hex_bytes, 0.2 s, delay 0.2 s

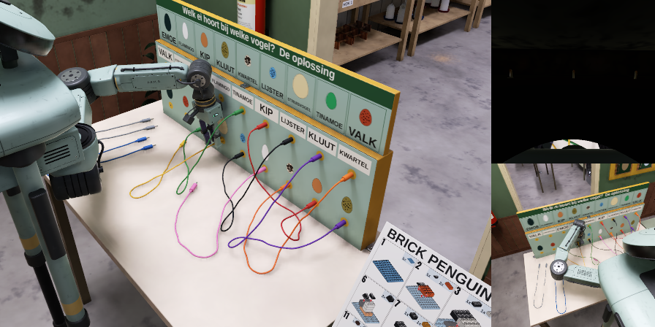R -104 849 1333, 13 99 10, 65 0 -76, 26. Base. Camera 922, 0 58 82, 100 0 0

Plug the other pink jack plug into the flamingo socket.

6AD86F7288317BB734C8E800800800
